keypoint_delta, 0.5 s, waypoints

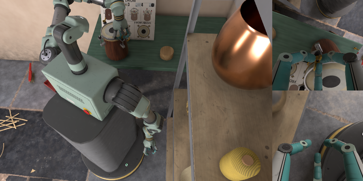R 41 1506 372, 3 91 -42, -95 15 27, 36, tips 0 -26 146, 22 13 147, -22 13 147. L -129 850 936, 0 100 0, -73 0 -69, 10, tips 0 13 130, 12 -7 132, -11 -4 131. Base. Camera 1839, -4 85 53, 100 4 0

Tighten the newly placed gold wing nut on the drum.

R500500500504499499496500501t500500501i501500500m500500500 L500500499497500493503500506t500504500i504498500m496498500 B500500500
